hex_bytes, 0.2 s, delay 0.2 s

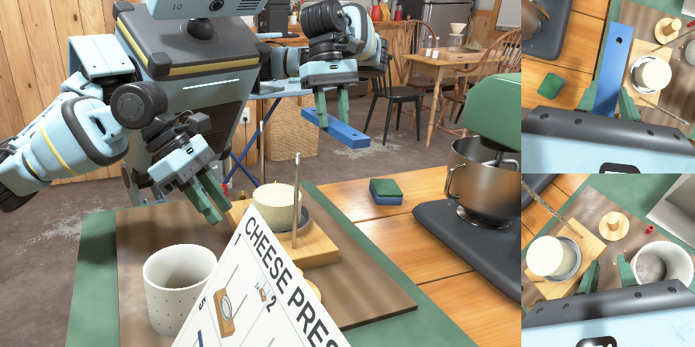R -69 330 568, 57 80 -18, -32 1 -95, 32. L 153 250 800, 12 93 -35, -94 0 -33, 37. Base. Camera 476, 0 42 91, 100 0 0

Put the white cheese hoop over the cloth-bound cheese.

7A5A4B7CE7107E792EB4A800800800800800800C08800800800
